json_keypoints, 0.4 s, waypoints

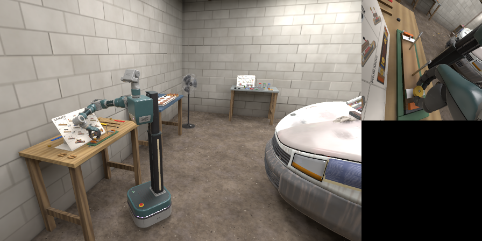R 403 -169 48, -1 0 -100, -99 -11 1, 22, tips 15 27 125, 24 65 125, 7 64 125, -10 40 66, -21 39 59. Base. Camera 595 1578 768, -50 -80 -33, -85 53 0
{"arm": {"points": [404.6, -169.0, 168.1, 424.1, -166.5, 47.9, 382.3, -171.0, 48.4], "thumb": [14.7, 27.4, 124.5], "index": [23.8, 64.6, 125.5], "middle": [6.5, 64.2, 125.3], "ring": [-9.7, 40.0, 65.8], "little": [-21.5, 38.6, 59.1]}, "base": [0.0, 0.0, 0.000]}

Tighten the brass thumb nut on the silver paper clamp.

{"arm": {"points": [405.5, -170.2, 168.2, 414.9, -176.8, 48.1, 394.3, -163.0, 48.3], "thumb": [16.6, 46.8, 118.6], "index": [22.3, 54.6, 122.2], "middle": [5.5, 55.7, 121.8], "ring": [-9.7, 40.4, 60.6], "little": [-20.5, 40.0, 55.1]}}
